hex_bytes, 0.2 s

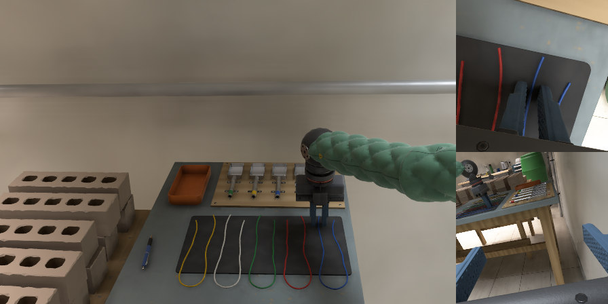R 844 613 1469, -100 7 2, 2 3 100, 110. L 189 707 1222, 2 99 15, 99 0 -11, 14. Camera 1544, -2 39 92, 100 5 0

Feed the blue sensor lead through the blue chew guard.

8008017FF7FF800800000802800800801817800E58
